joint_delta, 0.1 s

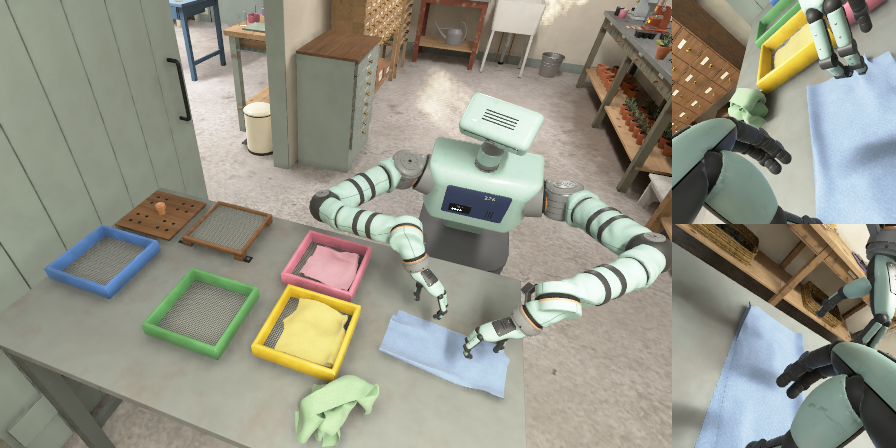R joints 85 58 -48 111 107 -82 31, 539 -74 89, 0 0 -100, 49 87 0, 52, tips 13 7 104, 18 72 105, 3 71 105. L joints 114 55 -87 82 132 -59 -3, 635 61 104, 0 0 -100, -43 90 0, 52, tips 13 -7 104, 18 -71 105, 3 -72 105. Torso joints 113. Base. Camera 1223 -118 858, -74 -23 -63, -32 94 4

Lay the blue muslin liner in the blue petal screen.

R503454499452536492399501t500501500i500500500m500500500 L464438547412557439380501t500500500i500499500m500500500 B500500500
